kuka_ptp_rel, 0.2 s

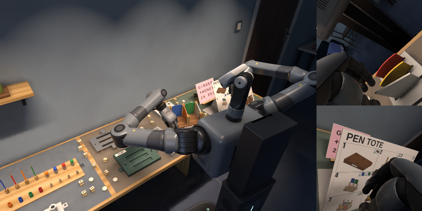R joints 57 133 -56 128 -92 59 -120, 419 -400 243, -1 0 -100, 82 -57 -1, 15, tips 17 31 124, 25 63 125, 6 62 125, -13 41 66. L joints 58 59 -51 116 121 -87 -102, 421 69 131, 9 -30 -95, 96 29 0, 25, tips 17 -26 124, 25 -68 125, 6 -68 124, -13 -40 67. Torso joints 574. Base. Camera -445 654 1012, 71 -41 -57, -48 -88 2

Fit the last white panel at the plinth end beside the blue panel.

R: PTP_REL {A1 0.03, A2 0.05, A3 0.02, A4 0.06, A5 0.02, A6 0.02, A7 0.02}
R: GRIP(15.2)
L: PTP_REL {A1 -2.39, A2 2.39, A3 0.37, A4 1.90, A5 0.10, A6 -1.49, A7 -4.47}
L: GRIP(25.0)
